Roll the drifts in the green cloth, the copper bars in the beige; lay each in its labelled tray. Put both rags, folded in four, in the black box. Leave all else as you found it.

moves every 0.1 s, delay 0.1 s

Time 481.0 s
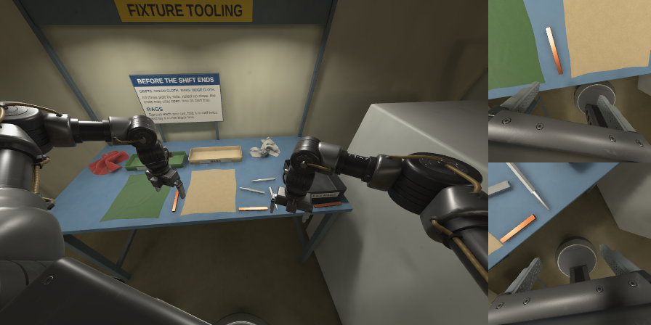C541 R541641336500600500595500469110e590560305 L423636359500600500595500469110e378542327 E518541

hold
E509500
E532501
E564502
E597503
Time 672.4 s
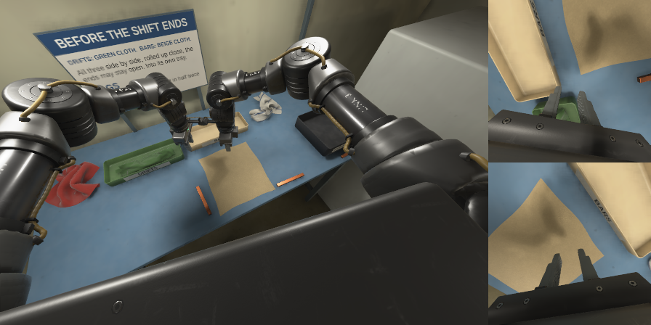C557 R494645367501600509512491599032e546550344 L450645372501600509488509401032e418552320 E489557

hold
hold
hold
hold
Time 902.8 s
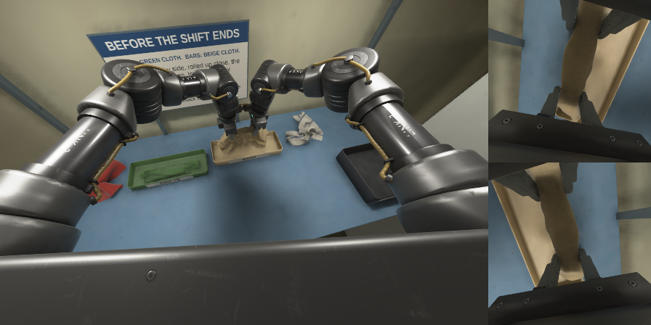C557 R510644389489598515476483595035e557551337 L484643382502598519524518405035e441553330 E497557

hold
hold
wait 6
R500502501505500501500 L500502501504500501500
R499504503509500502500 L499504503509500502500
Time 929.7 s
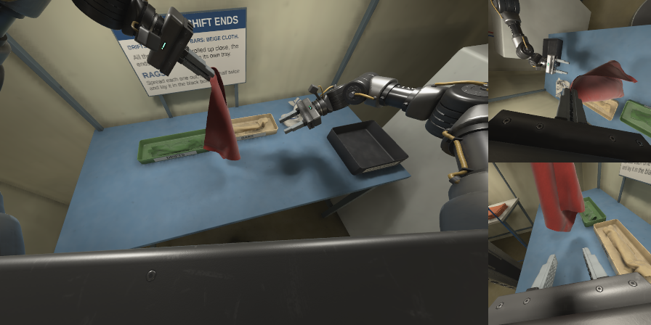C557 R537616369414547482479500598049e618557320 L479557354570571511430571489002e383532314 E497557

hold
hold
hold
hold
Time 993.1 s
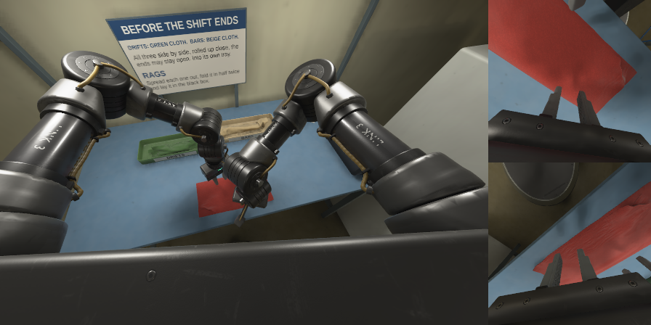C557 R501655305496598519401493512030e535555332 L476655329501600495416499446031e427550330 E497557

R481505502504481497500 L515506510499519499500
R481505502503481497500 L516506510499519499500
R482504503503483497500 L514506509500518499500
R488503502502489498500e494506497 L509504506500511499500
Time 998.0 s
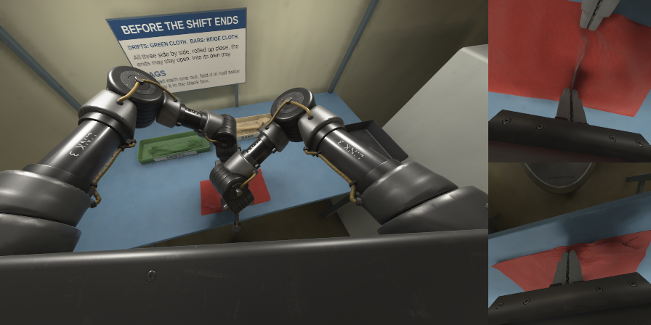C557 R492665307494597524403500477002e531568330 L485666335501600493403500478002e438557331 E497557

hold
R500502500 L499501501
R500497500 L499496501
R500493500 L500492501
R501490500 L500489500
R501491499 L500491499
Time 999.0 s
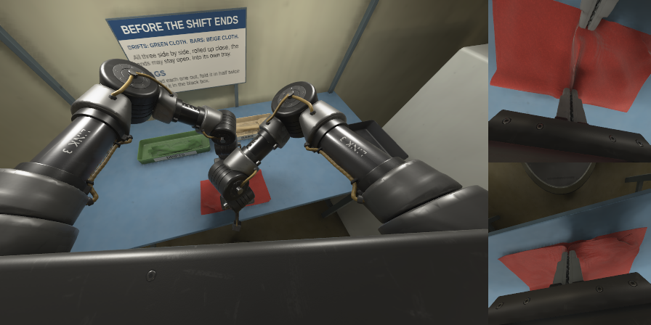C557 R492661307494597524403500477002e531565330 L485662335502600493403500478002e437553330 E497557

hold
R500493499 L500493500
R500487500 L500487500
R500484500 L500484500
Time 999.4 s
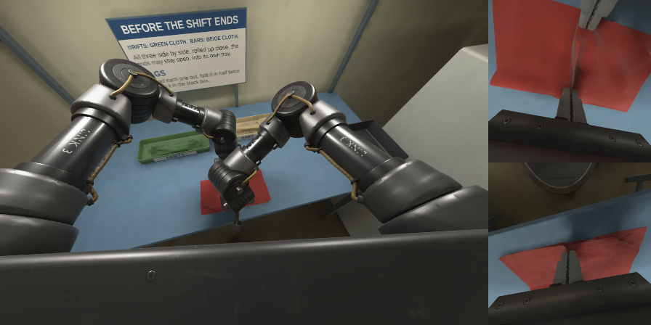C557 R492659307494597524403499477002e531562330 L485660335501600493403500478002e437551330 E497557

R500485500 L500485500e499485501
R500484500 L500484501
R500485499e494478500 L500484500
R500484499e492472500 L500484500
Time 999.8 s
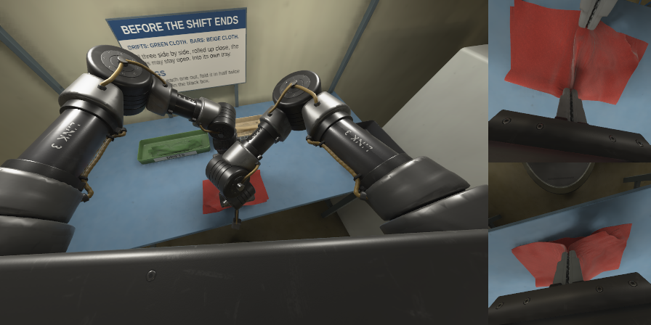C557 R492653307494597524403499478002e530555330 L485653335502600493403500478002e436545330 E497557

R500486499e494476500 L500486500
R500491500 L500491500
hold
hold
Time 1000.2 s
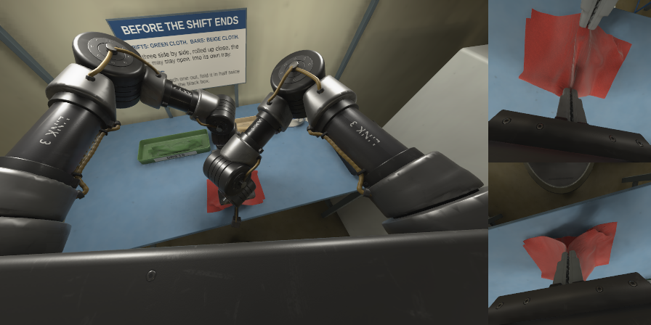C557 R492648307494597524403500477002e528549330 L485648335502600493403500478002e436542331 E497557

hold
hold
hold
R499491499 L500491500
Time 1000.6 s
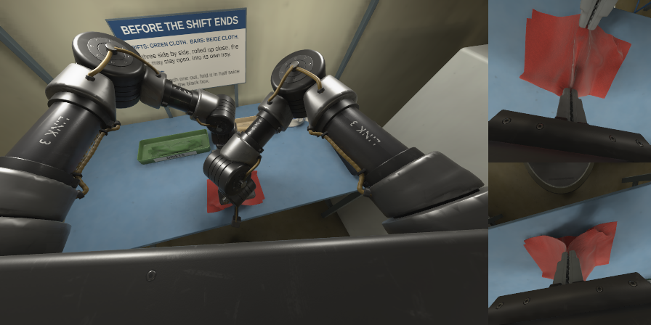C557 R492648307494597524403500477002e528549330 L485648335501600493403500478002e436542330 E497557

R500483499 L500483500
R500479499 L500479500
R500479500 L500479500
R500479500 L500478501
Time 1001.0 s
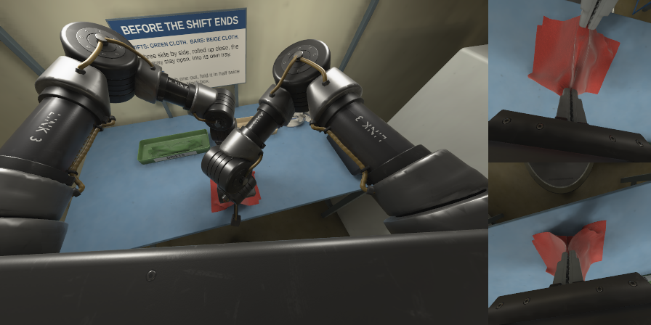C557 R492641307494597524403499477002e529542330 L485642335502600493403500478002e434536330 E497557

R500479500e500472497 L500479500
R501479500e498465494 L500479500
R500479499e499469494 L500479500
R500479499499500500500e504476496 L499479500
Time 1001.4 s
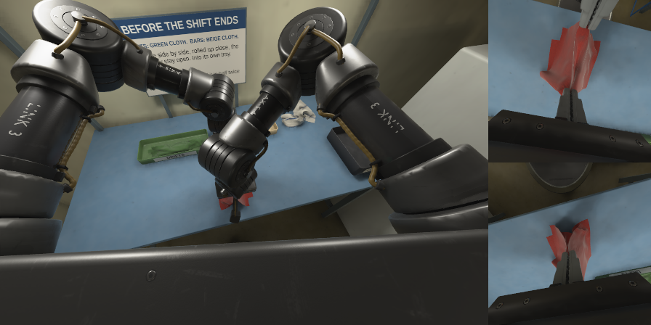C557 R492632307494597524403500477002e528529328 L485632335502600493403500478002e433529328 E497557

R500479500 L500479500
R501479500 L501479500
R501481500 L500481501
R500488500 L499488500
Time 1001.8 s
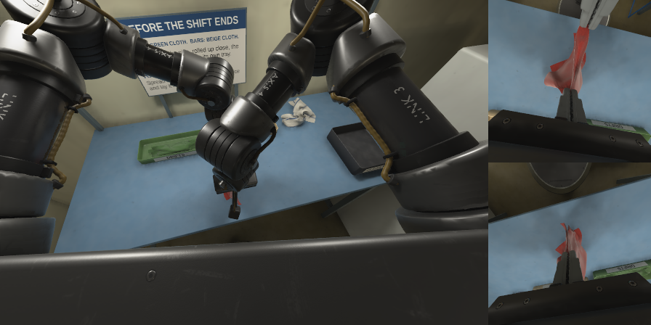C557 R492622307494597523403499477002e531521327 L485623335502600493403500478002e431523327 E497557

hold
hold
hold
hold
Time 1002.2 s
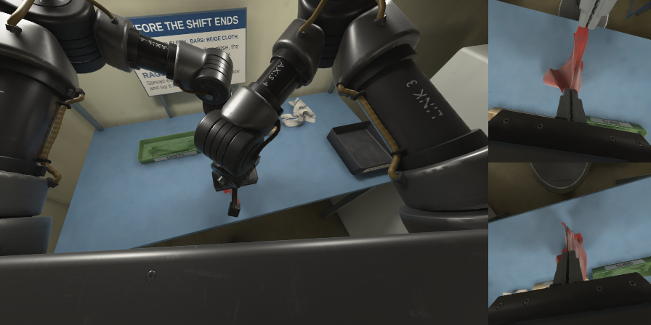C557 R492620307494597523403499478002e531520327 L485621335502600493403500478002e431522327 E497557

hold
hold
R500501498
hold
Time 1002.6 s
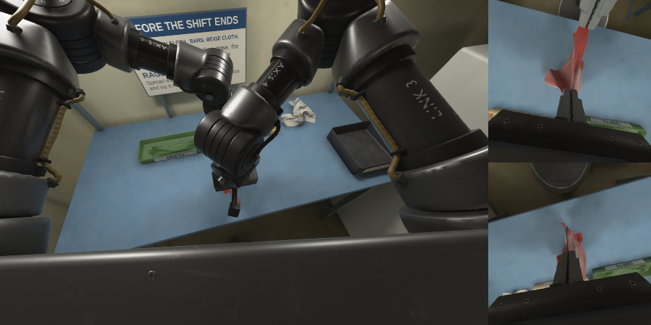C557 R492620307494597523403499478002e531520327 L485621335501600493403500478002e431522327 E497557

hold
hold
hold
hold
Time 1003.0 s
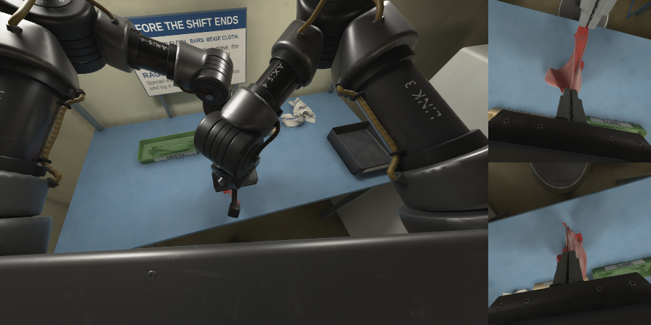C557 R492621306494597523403499478002e531520327 L485621335502600493403500478002e431522327 E497557

hold
hold
hold
hold
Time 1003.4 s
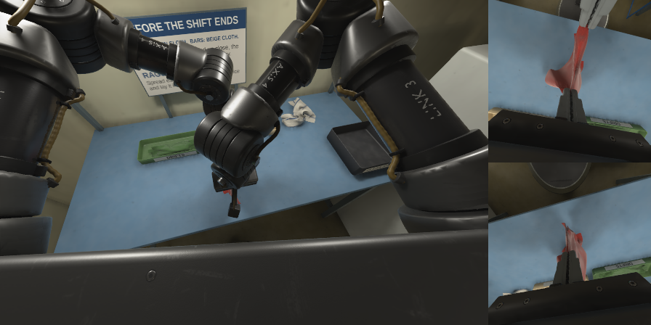C557 R492621306494597523403499478002e531520327 L485621335502600493403500478002e431522327 E497557

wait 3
R499504503 L499504504
R499508507 L499509507
R498510509 L498511509
R498511510 L498510510501500500500
R498511509 L498510509
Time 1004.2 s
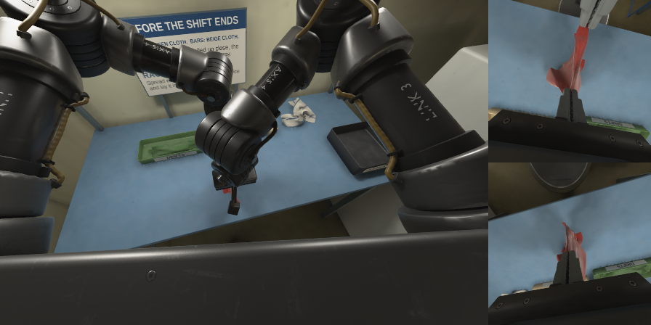C557 R491624309494597523403499478002e532524328 L484624338502600493403500478002e431525328 E497557

R498510508 L498511508
R498509508 L498510508
R498510508 L498510509e504504501
R498511508 L498511509
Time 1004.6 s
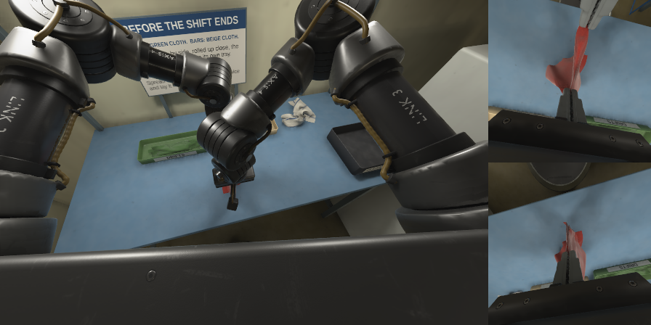C557 R490628313494597523403499478002e533528330 L484628342502600494403500478002e432528328 E497557

R498512508 L498512509501500500500
R498511508 L498512508
R498511508 L498511509
R498512508 L498511508
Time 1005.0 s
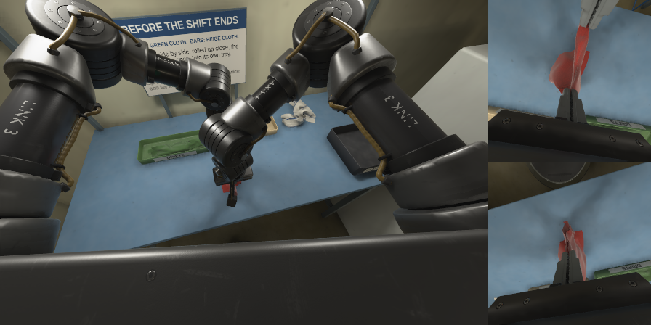C557 R489633317494597523403499478002e534533331 L483633345501600494403500478002e433531329 E497557

R498512508 L498512508
R498512508 L498512509501500500500
R498512508 L498512509
R498512508 L497512509
